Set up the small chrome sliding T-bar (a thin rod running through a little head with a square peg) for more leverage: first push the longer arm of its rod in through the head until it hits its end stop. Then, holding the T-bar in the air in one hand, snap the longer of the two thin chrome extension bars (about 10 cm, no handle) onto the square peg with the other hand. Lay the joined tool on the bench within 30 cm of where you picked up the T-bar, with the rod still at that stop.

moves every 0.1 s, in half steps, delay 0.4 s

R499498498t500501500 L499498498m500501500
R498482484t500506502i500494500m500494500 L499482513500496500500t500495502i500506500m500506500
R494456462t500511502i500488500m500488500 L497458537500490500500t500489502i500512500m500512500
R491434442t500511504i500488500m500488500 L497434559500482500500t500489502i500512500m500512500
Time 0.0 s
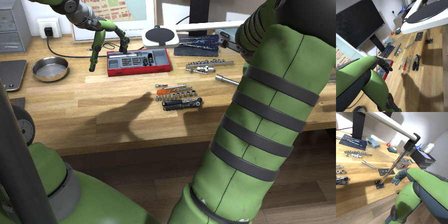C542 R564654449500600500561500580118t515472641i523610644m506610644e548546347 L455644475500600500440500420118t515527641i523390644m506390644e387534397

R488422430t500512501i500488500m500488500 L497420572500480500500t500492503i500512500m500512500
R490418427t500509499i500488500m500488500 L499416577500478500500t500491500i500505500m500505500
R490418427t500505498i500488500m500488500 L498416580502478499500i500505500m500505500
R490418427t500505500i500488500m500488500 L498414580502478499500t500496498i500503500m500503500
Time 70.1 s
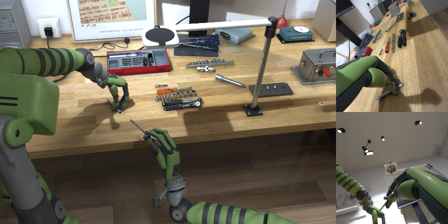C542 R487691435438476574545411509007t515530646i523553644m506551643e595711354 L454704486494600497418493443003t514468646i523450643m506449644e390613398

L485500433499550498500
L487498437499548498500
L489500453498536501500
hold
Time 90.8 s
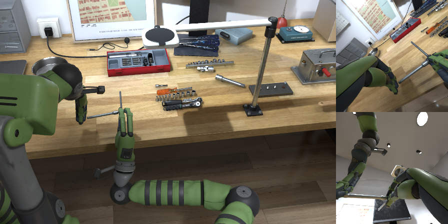C542 R465682452488469594536410476005t515532646i523554644m506550644e558718392 L433682446491600496515497401000t515465646i523454644m506455643e401618336

Rt506516499i497484492 L515494501
Rt506518499i497482492m500497499 L515494501i500502499
L513494499
L513492499t500495499i499503498
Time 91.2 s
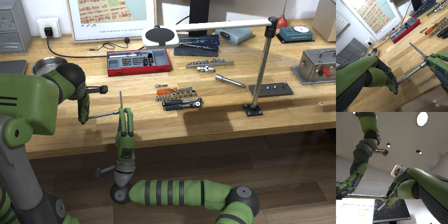C542 R465682452488469594536410476005t515532646i523554644m506551644e558718392 L435682447491599496515497401000t515465646i523455644m506455643e401618337

Rt505511499i497486494m500501500 L513492499t501492499i498505497m500503499
L511490500t501493499i499504498m500502499
L510492498
L510490498t501492500i499505498m500503499
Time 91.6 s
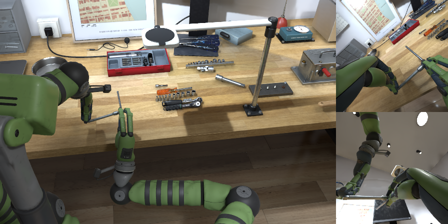C542 R465682452487469594536410476004t515533647i524554644m506550644e558718392 L437681447491600496515497401000t515465646i523454644m506455643e402617338

Rt504506500i497490496m500499499 L510492498t501491499i498506497
Lt501489499i498507497m500504498
Rt504507500 L504496499t501488499i498508497
Lt501487499
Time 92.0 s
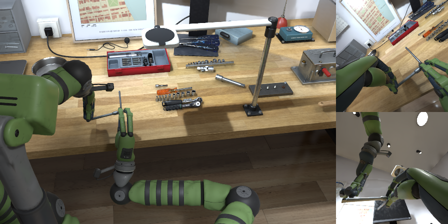C542 R465682452487469594536410476005t515532646i525553644m506550644e558718392 L439680447491600496515497401000t515464645i523455644m506455644e403617339

Lt501490499i498507497m500503498
Lt500498500i499503499m500501500
Lt500499499i499502499
hold
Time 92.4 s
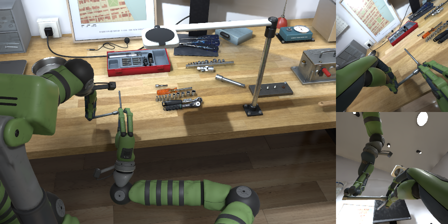C542 R465682452487470594536410476006t516530647i524553644m506550643e558718392 L440679447491600496515497401000t515463646i524455644m506455644e403616339

L497498497
L486500497i500502499m500501499
L476500494t500499500i500502499
L469500492
L467500491
L469504492t500497499
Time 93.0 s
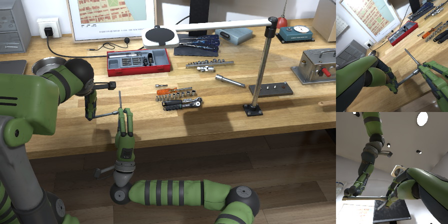C542 R465682452487470594536410476006t516530647i524553644m506550643e558718392 L440679447491600496515497401000t515463645i523455644m506455644e403616339

L474508495
L476510494
L479512495t499499500
L486512497
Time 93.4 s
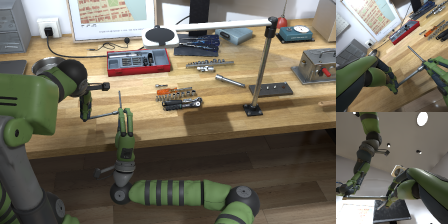C542 R465682452487469594536410476006t516530647i524553644m506550643e558718392 L436679447491600496515497401000t515464646i524455644m506455644e401617337

L493512498
Lt500497499
hold
hold
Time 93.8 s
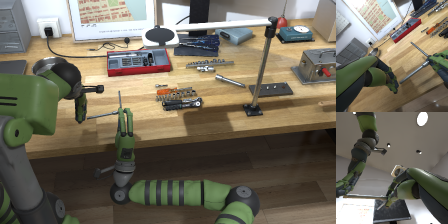C542 R465682452487469594536410476006t516530647i524553644m506550643e558718392 L432681446491600496515497401000t515464645i524454644m506455644e400618335

Lt500499500m499501500
hold
hold
Lm500501499
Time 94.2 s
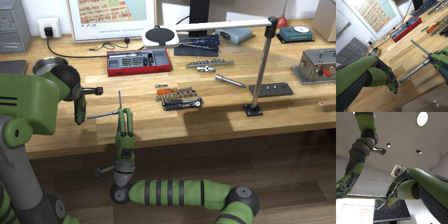C542 R465682452487469594536410476006t516530647i524553644m506550643e558718392 L431683446491600496515497401000t515463645i524454644m506454644e400618335

hold
Li499503499
Lt500497500m500502500
hold
Lm501502499
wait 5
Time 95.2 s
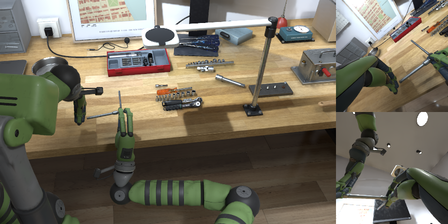C542 R465682452487469594536410476006t516530647i524553644m506550643e558718392 L431683446491600496515497401000t514464646i524455644m506455644e400618335

Lm499501499
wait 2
L505496496
L509494496
L514494497
L512496498
L513496499
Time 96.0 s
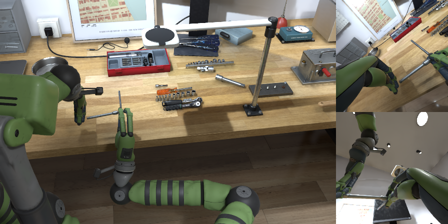C542 R465682452487469594536410476006t516530647i524553644m506550643e558718392 L431683446491600496515497401000t514464646i524455644m505455644e400618335

L511496500
Rt503509500 L513496499
Rt503511500i497489495m500498499 L513496499i499502499
Rt503514499i497487494 L513496499t501497499
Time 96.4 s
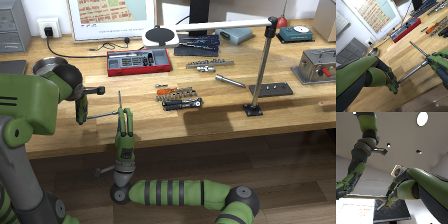C542 R465682452488469594536410476006t516530647i524553644m506550643e558718392 L433682446491600496515497401000t514464646i524455644m505455644e401618336

Rt504515499i497486494m500497498 L513494499
Rt505517499i497485493m500496498
Rt505520498i496484492m500496498 Lt500499500m501502500
hold
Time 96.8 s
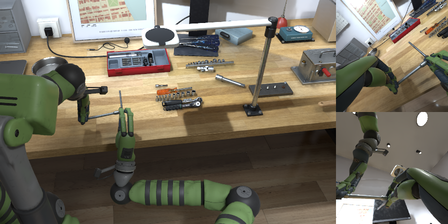C542 R465682452488469594536410476005t515531647i524553644m506550643e558718392 L435682446491599496515497401000t514464646i523455644m505455644e401618337

Rt505519498 Li500502499
Lt500498499
hold
Li499502499
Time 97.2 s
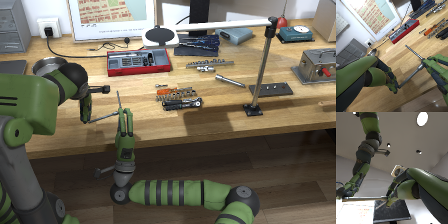C542 R465682452487470594536410476004t515532647i523553644m506548642e558718392 L436681446491600496515497401000t515464645i524455644m506455644e402617337

Lt500500499i499502499m499501499
hold
hold
hold
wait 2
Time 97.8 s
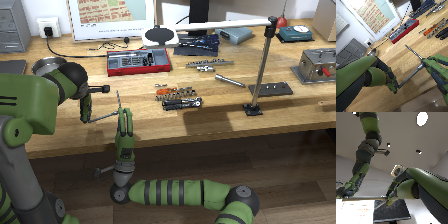C542 R465682452487469594536410476004t515532647i523553644m506548642e558718392 L436681446491600496515497401000t515463645i524454644m506455644e402617337

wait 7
Li500502499
hold
hold
Lm501502499
Rt506519498i497483492m500498499
hold
Lt499501499i499501500
Lm499501499
Rt506512499i496487494m500500501
Rt506514499i496486493m500499500 Li499502499
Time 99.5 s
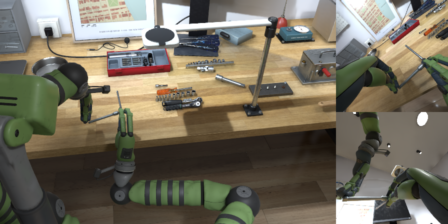C542 R465682452487469594536410476004t515532647i523553644m506548642e558718392 L436681446491600496515497401000t515463645i525454644m506455644e402617337

Rt506517499i496485493
Rt506520498i497483492m500498499
Lt500501499
Lt500499499i499504498m500502499
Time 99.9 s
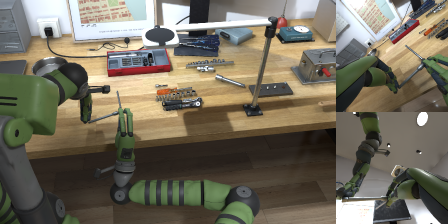C542 R465682452487469594536410476004t515532647i524553644m506549642e558718392 L436681446491600496515497401000t515462645i524453645m506454644e402617337

Rt505513499i496486494m501500500 L490500497501498497500t500498499m500503499
Rt505512499i496487494 L481500494502494493500t500497499i499504498
L471504492501486485500
Rt505515499i497485493m500500499 L468506489502480478500t500497500e484514476
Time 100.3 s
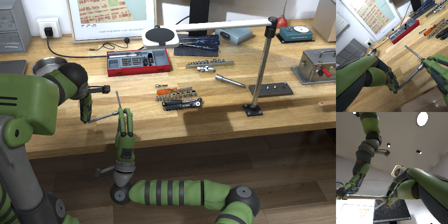C542 R465682452487469594536410476003t516532646i524553644m506548643e558718392 L436681446491600496515497401000t515462645i524454644m506454644e402617337

Rt505518499i497484492m499499499 L472510487502474471500i498504499e482516475
Rt503513500i497487494m499501501 L479514484501470470500t501495499i498505498e477516474
Rm500501501 L487516483502468467500t501493499i498506498m500503498e482518475
L494516483501468468500t500499500i500502499m500501499e481516477
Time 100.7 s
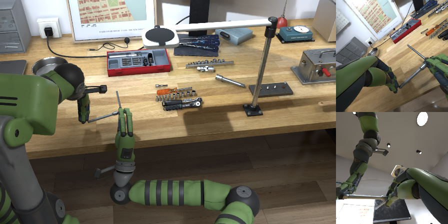C542 R465682452487469594536410476005t516531646i523553644m506548643e558718392 L434682446494600496518497402000t515462645i524454644m506454644e401618335

L498512488502476476500t500501500e485512484
hold
Lt500498499i499502499
hold
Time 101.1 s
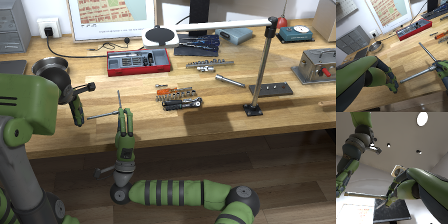C542 R465682452487469594536410476005t516531647i523554644m506549643e558718392 L431684444511599497532494405000t515462645i524455644m506455644e398621331

L499498498
Lt500500499
hold
hold
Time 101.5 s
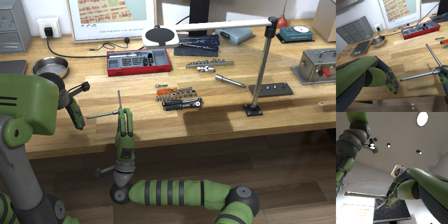C542 R465682452487469594536410476005t516531647i523554644m506549643e558718392 L432686443522598500541491409000t515463645i524455644m506455644e396622329

Lt500501500i500502500
hold
Li499502499
Lt500499500
Rt502512499 Li499502499
Lt500498500
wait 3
Lt500498499
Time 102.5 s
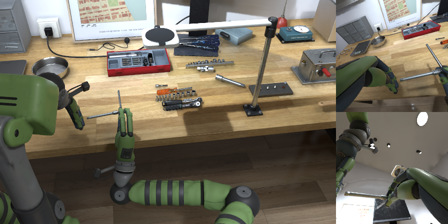C542 R465682452487469594536410476005t516531647i523554644m506549643e558718392 L432686443522598500541491409000t515464645i524454644m506455644e396622329

Lm500502499
hold
Lt500500499m500502500
hold
Lt500501500i500502499
Li500501499m500501499
hold
Lt500499499i499502499m500501499
Lt500498499
hold
Lt499500499
Li499502499
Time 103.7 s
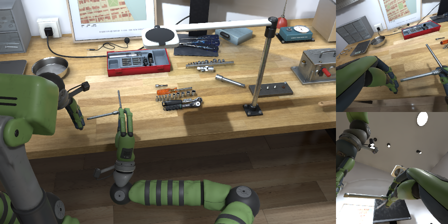C542 R465682452487469594536410476005t516531647i523554644m506549643e558718392 L432686443522598500541491409000t515462645i524454644m506454644e396622329

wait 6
Lt500501499
hold
L501496497
L506486500498506507500
L511476502499512513500
L514478503499512513500
L511486502
L511492502
L511496500i500502499
L511498500
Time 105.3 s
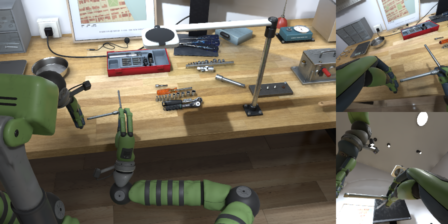C542 R465682452488469594536410476005t516531647i523554644m506549643e558718392 L433684443518598498538492408000t515462645i524453644m506454644e396621331

L511498500t500502499
L511498500m500501500
Rt502515499i498486494m500499499 L513496499
Rt503517498i498485493m500498499 L513496499
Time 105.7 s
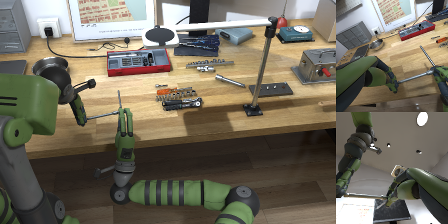C542 R465682452488469594536410476005t516531647i523554644m506549643e558718392 L434682444515599498536492407000t515462645i524453644m506454644e396621332

Rt503519498i497484492m500496498 L513496501
Rt504518498i496484493
hold
Rt505517499 Li500501500
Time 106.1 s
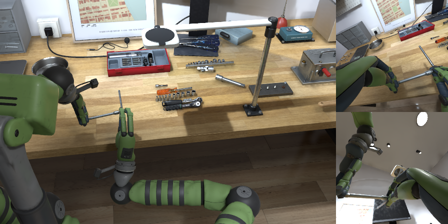C542 R465682452488469594536410476005t514532647i523554644m506550643e558718392 L435683444515599498536492407000t515462645i524454644m506454645e397620333

hold
hold
hold
hold
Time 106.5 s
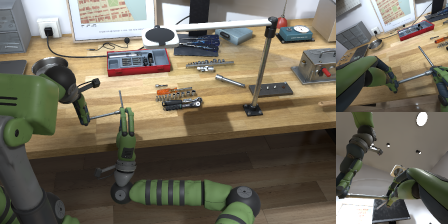C542 R466682453488469594537410475004t514533646i523554644m506550643e558718392 L436683444515599497536492407000t515462645i524454644m506454645e397620334

Lt499503499
Rt506517498i497483492
hold
hold
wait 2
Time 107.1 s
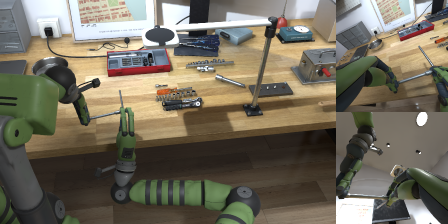C542 R466682453488469594537410475004t514534647i523554644m506550643e558718392 L436683445515599497536492407000t515462645i524454645m506454645e397620334

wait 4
Rt507517498
hold
hold
hold
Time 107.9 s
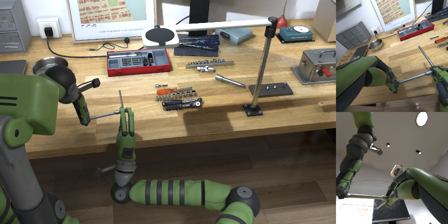C542 R466682453488469594537410475003t514534647i524554644m506550643e558718392 L436683445515599497536492407000t515462645i524454644m506454645e397620334

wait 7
Li501500500
Rt508517499
hold
hold
hold
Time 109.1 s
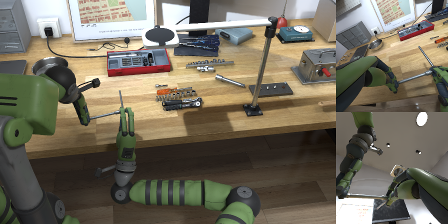C542 R466682453488469595537410475004t515533646i524554644m506550643e558718392 L436683444515599497536492407000t515462645i524454644m506454645e397620334

hold
hold
hold
hold
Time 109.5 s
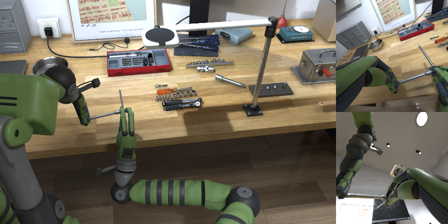C542 R466682453488469595537410475004t515533647i524554644m506550643e558718392 L436683444515599497536492407000t515462645i524454644m506454645e397620334

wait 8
Li500501500
hold
hold
hold
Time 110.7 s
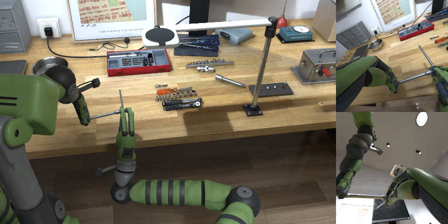C542 R466682453488469595537410475004t516533647i524554644m506550643e558718392 L436683444515599497536492407000t515462645i524454645m506454645e397620334

hold
hold
hold
Lt499503499
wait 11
Li501500500
hold
hold
hold
hold
hold
hold
hold
hold
hold
L510494498501500497500
L513494499
L515492501500498496500
L518492502502498495500
Rt508517498i496482492 L518490502
Rt501517497i496485493m500495497 L520490501
L520490501502500495500
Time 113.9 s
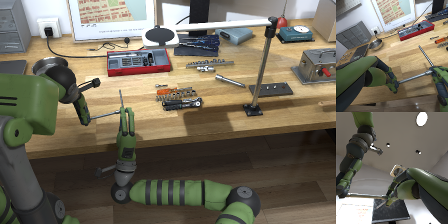C542 R466682453489469595537410475004t516534647i524554645m506550643e558718392 L437682444515599497537492407000t515462645i524454645m506454645e397620334

L520492501
hold
hold
hold
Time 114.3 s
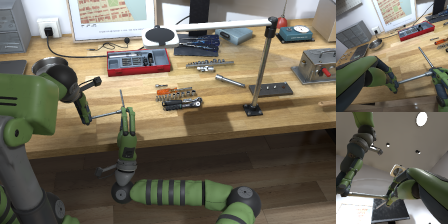C542 R467681453489469595537410475004t514535646i523555645m506552644e559718391 L438682445516599498538492408000t515463645i524455644m506454645e398619334

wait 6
Li501499500
Lt499503498
L513494501
hold
Lt498505498
Li502499500
hold
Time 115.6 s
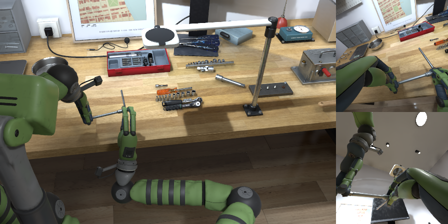C542 R467681453489469595537410475004t513536646i523556645m506553644e559718391 L439682445517598498539491408000t514462645i524454644m506454645e398619334

hold
Lt499505498
Li501499501
hold
Lt499506498
Lm499501499
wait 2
Li502499500
hold
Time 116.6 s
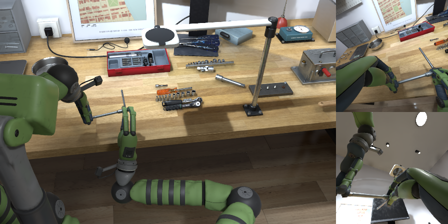C542 R467681453489469595537410475004t513536646i523556645m506553644e559718391 L439682445517598498539491408000t514461645i524453644m506454645e398619334

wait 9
Li502499501
hold
Lm501502500
hold
Lt498507498
Li502498501m500501499
L511494500
L504494499
L497496497t499507498
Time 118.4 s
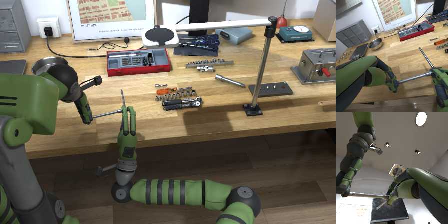C542 R467681453489469595537411475004t513536646i523556645m506553644e559718391 L439682445517598498539491408000t515461645i524453644m506453645e398619334

L490496495
L485498495
L483498496
L481500494t498508498
L478500493
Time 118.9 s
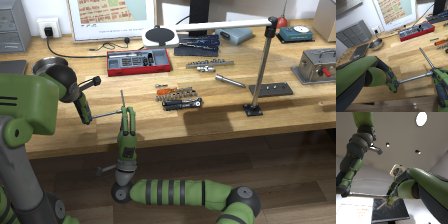C542 R467681453489469595537410475004t513535646i523556645m506553644e558718391 L438682444518598498538491408000t515461645i525453645m506453645e398620334

Rt502516499i498484494m500495498 L478500493
Rt502510500i498488496m500497499 Li499501500
Li498502499
Ri497490496 L497500497
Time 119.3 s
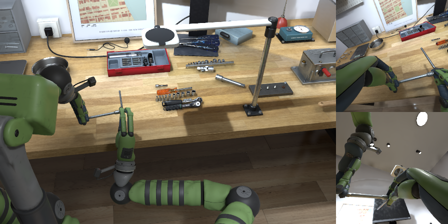C542 R465682452488469594536410476003t514535646i523555645m506551643e558718392 L435682444518598498538491408000t515460645i526452645m506453645e396621332

Li499502499
hold
hold
L499498498i499502499
